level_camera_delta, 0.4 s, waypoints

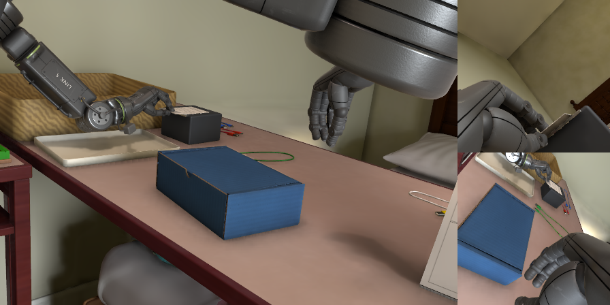R 151 148 666, 0 100 0, -32 0 95, 20, tips 13 23 105, 17 56 105, 3 56 106, -10 56 102, -23 58 92. L -132 244 1213, 63 46 63, -32 89 -33, 0, tips 13 -35 103, 21 -44 106, 6 -45 105, -8 -34 50, -18 -34 45. Base. Camera 1124, 3 27 96, 100 -10 0

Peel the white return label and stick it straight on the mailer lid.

R500500500t499500501i500500500m500500500r500500500l500500500 L499487498499500501500t504475487i495516492m498515491r500499498l500499498 B500500500
